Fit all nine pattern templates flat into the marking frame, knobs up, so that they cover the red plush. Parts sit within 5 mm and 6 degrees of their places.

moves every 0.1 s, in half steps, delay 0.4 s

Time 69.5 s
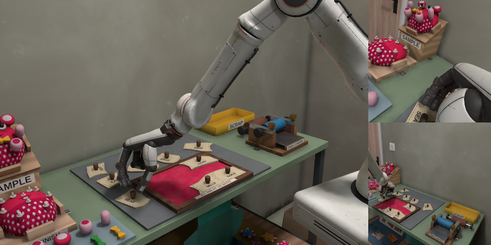C520 R457637501475594477413489548026t521542676i534590678m509590678r486557593l470556584e565505471

Rt500504500i500495500m500495500
Rt500504500i500495500m500495500
Rt500499500i500499500m500499500
Rt500505499i499498499m500498499
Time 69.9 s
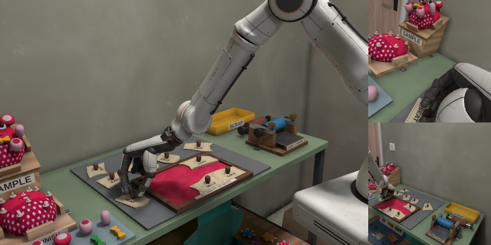C520 R457642501475594477413488549014t521548676i534583678m509583678r486557593l470556584e562508473

Rt501511497i498496498m500496498r500500496l500500497
Rt501515495i498494497m499495497l501500496
R503490500t501513496m499494497r500500496l501501496
R503478500t501513496i499492498m500493497r500500496l501501496
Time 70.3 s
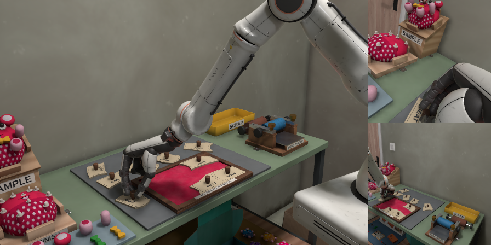C520 R456642501474594477413488549010t521549677i534580678m509580678r486557593l470556584e562508473

R504464498499498502500r500500496
R506454500500494500500r500501496l500501497
R510454501500488500500r500501496l500501497
R517460502500482500500
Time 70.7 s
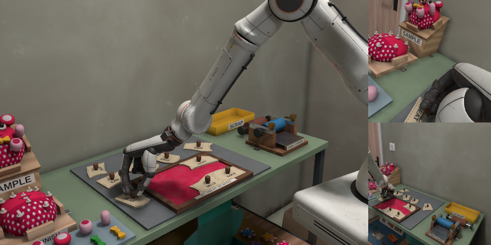C520 R457640501474594477413488549007t521552676i534580678m509580677r486557588l470556579e563507472

R527472502500474500500r499501497l500501497
R533480502500466500500
R537492500501464498500r499502498l500501498
R535496499500462497500
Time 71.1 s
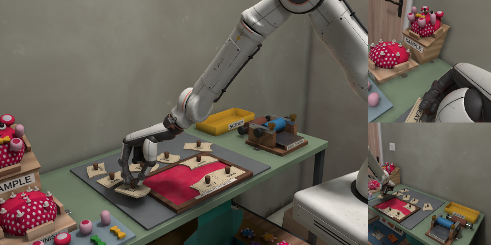C520 R459631501476594475410488541007t521551676i534579678m509579678r487558583l470558575e568503471

R535498499498462499500
R537500500500464500500r500502498
R537500500500464500500
R534498500498462499500
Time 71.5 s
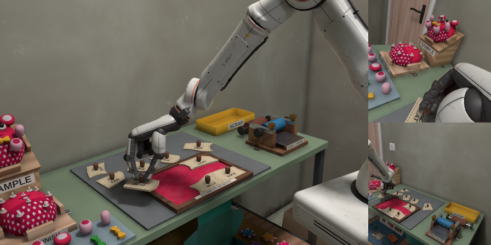C520 R465629501483595473403488519007t521551676i534579678m509579678r486559581l469559573e571502474

R535500499500462497500
R535498499501464498500
R534498497500464500500
R535498499498462499500
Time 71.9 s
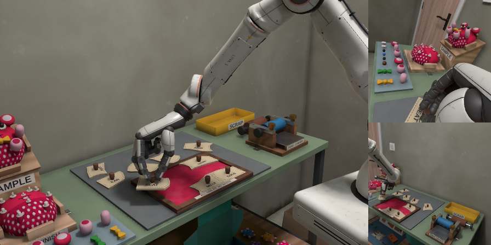C520 R474629501493595470401489488007t521551676i534579678m509579678r486561579l469559573e571505480

R535500499498462499500
R535500499500462500500
R535500499500464500500
R534502497500464500500
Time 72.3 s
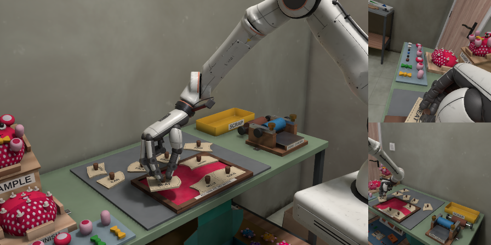C520 R481629501501596470407490465007t521551676i534579678m509579678r486561579l469559573e570507483

R528512498500470500500
R521520497498480499500
R513528498498488499500
R507528498500492500500
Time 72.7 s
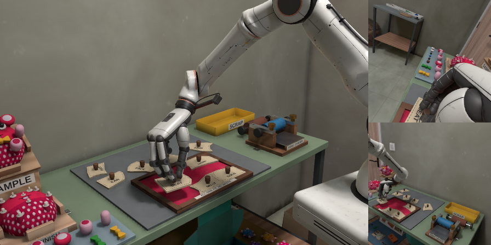C520 R489629501508596473421490440007t521551676i534579678m509579678r486561579l469559573e569510486

R504522498
R503510500
R503504500
hold
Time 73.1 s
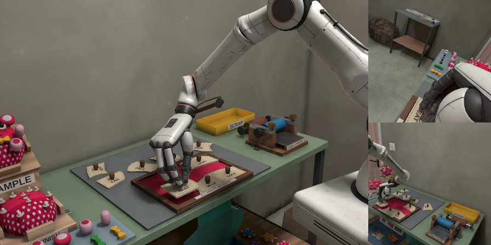C520 R493634501512596474430490430007t521551676i534579678m509579678r486561579l469559573e566514489

hold
hold
R503498500497502497500
R503502503493502496500
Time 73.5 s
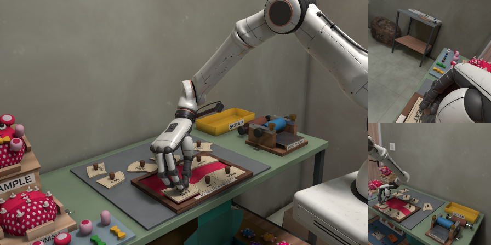C520 R493637501513596474430490429007t521551676i534579678m509579678r486561579l469559573e565516490

R503504503t502513496
R503504500
R503504497
R501506498
R501506498
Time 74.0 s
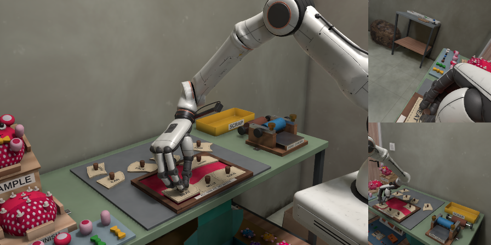C520 R493637501514595471430489430007t521551676i534579678m509579678r486561579l469559573e564518491

R503504497
R502502494
R502500494
hold
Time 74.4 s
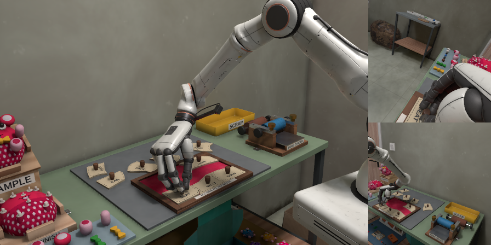C520 R493639501514595471430489430007t521551676i534579678m509579678r486561579l469559573e564519492

hold
R503502497t501507498i499497499m499497499
Rt500501500i500499500m500499500
Rt500499500i500501500m500501500
R503498497t500499500i500502500m501502500
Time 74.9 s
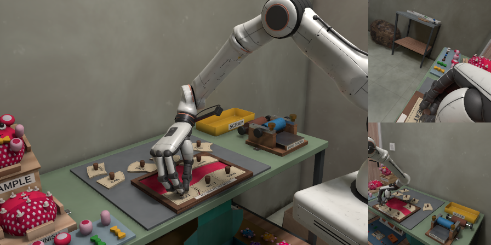C520 R493640500514595471430489430007t521551676i534579678m509579678r486561579l469559573e563519492

R503496497t500498500i500503500m500503500
R504494498t501498500i500503500m500503500
R504486498t501492500i500510500m500509500r500498505l500499502
R503478500500502500500t501491500i500510500m500510500l501497508
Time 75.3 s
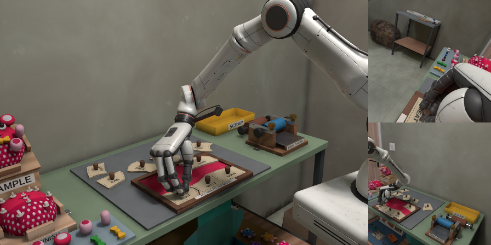C520 R493640500514595471430489430009t521549677i534579678m509580678r486561579l469559573e563519492

R499474502t500495500r500498510l500499506
R492476506500504500500r500498507l500499503
R477478515500512500500t500501500r500501505l501500502
R461480524500518500500r500500503l501500502
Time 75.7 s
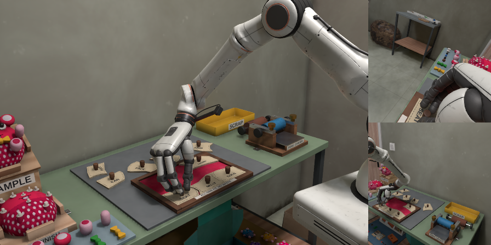C520 R493639500514595471430489430018t521545677i534585678m509585678r486560580l469559573e564518491

R443486535497526500500r500500503l501500502
R429492542497532500500l500500502
R423496547500536500500r500499502l500500502
R421496546502538501500l500500502
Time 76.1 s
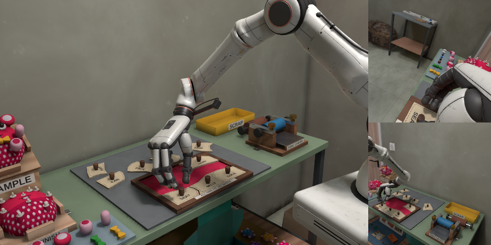C520 R489633502512595470425489435031t522540677i534592678m509592678r486559591l469556580e564517491

R423498547500538503500
R423498547500536503500l501499501
R423498547502536504500l501499501
R421498546502538504500
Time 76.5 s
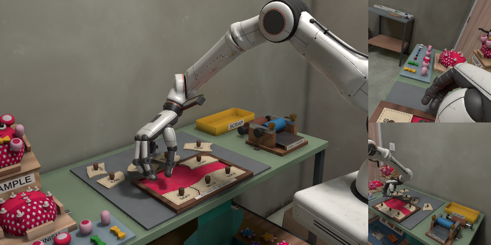C520 R474632510507594467413490452030t522540677i534592678m509592678r486558593l469557582e562522493

R421498546502538504500
R425500544502536504500
R437502536502530504500
R457504526503522503500
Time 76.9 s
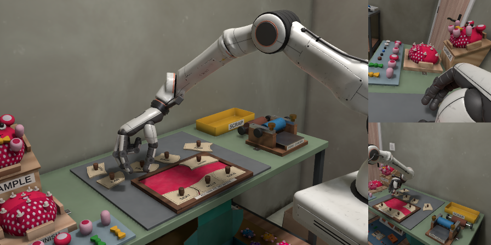C520 R454632522497594465402490481030t522540677i534592678m509592678r486557594l470556584e556531495

R474506515503514503500
R486508507503508503500
hold
R500500500502502501500
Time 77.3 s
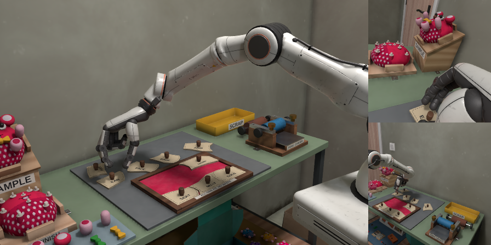C520 R440632530489593465401489502030t522540677i534592678m509592678r486557594l470556584e553537496

hold
hold
R501514498t500504500i500496500m500497500
R501528498t500506500i500494500m500495500
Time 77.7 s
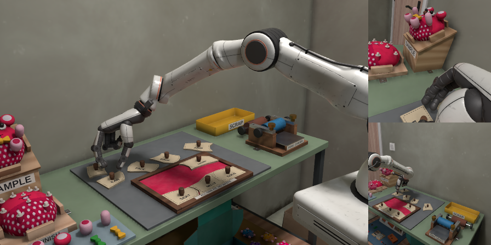C520 R435634532486593467401489509030t522540677i534592678m509592678r486557594l470556584e552539496

R503532500i500494500m500495500
R502524501500500503500t500505500i500494500m500495500
R503516500t500505500i500494500m500495500
R503510500t500505500i500494500m500495500
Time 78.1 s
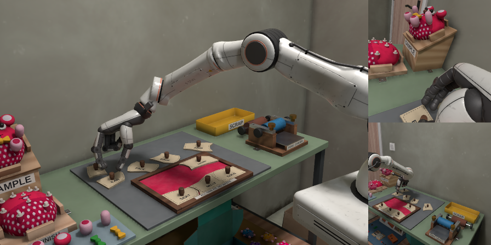C520 R435636532486594467401489509026t522543677i534590678m509591678r486557594l470556584e552540496

Rt500505500i500494500m500495500
Rt499500500i499498500m500495500
Ri499499499m500494500
Rt500506498i499495498m499499499r500500499
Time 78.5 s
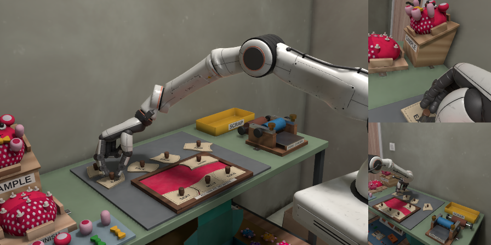C520 R435642533485593467401488509011t522550677i534581679m509583678r486557594l470556584e550544497

Rt501512497i499493498m499498498r500500496l500500497
Rt501517495i498491498m499496497l501500496
Rt501515496r500500496l501501496
R501490498t501515495m500494497r500500496l501501496
R504480498i498491496r500500496
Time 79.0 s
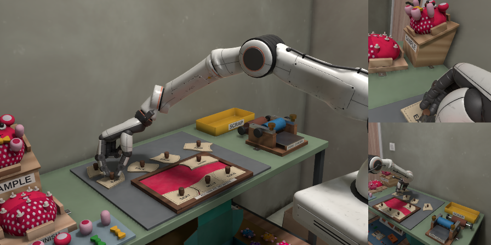C520 R435642533485593467401488509008t522550677i534579678m509580678r486557594l470556584e550544497

R508462497r500501496l500501497
R515452497500502500500r500501496l500501497
R532450493501502498500
R552458489501502498500r499501496l500501497
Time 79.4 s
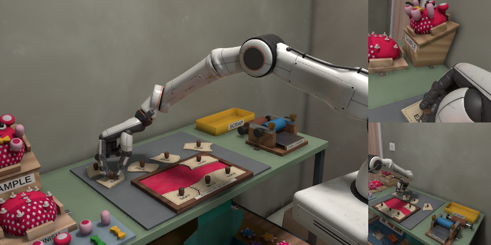C520 R435641533485593467401488509006t521552677i534579679m509580678r486557588l470557579e551544497

R576470486504504498500
R595480484504506498500
R604490481503506497500r500502498l500501498
R601500481503504497500
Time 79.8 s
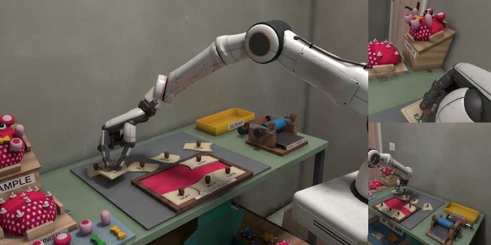C520 R440632532485594468401488511006t521552677i534579678m509580677r487558583l470558575e554534495

R582512484501502496500
R560522488501502496500r499502499
R535530493
R520528496500500497500
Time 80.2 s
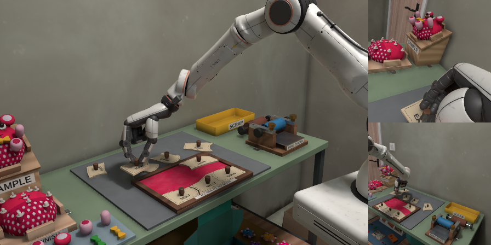C520 R462629528483595473402487516006t521552677i534579678m509580677r486560580l469559572e568513489

R510522498
R507512498
R504504498
hold
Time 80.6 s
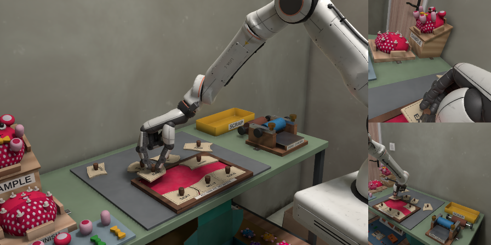C520 R471634526484595474402489517006t521552677i534579678m509580677r485561579l469560572e570510488

hold
hold
R503502500498504499500
R503506500497508497500
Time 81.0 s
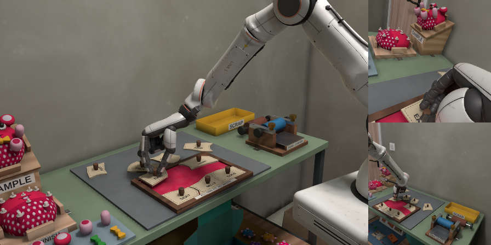C520 R471637526485595473402489517006t521552677i534579678m509580677r485561579l469560572e570511489

R501508498498506499500
R501508498
R501506498
R500504500
R497502500
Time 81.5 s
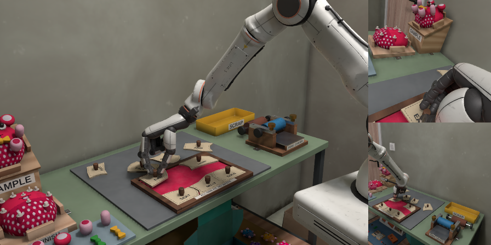C520 R471638526485595473403491521006t521552677i534579678m509580677r485561579l469560572e569512489

R494500500
hold
hold
R500500500t502512497i499494499m500496499
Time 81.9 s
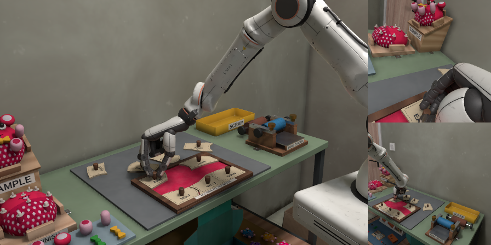C520 R471640526485595473403491521006t521552677i534579678m509580677r485561579l469560572e569513489

R500502500t501504499i500498499m500499499
Rt500499500i500501500m500501500
R500500497t500499500i500502500m500502500
R501498498t500499500i500502500m500502500
R501494498t500499500i500503500m500503500
R501484498t500495499i500507500m500506500r500499502l500499502
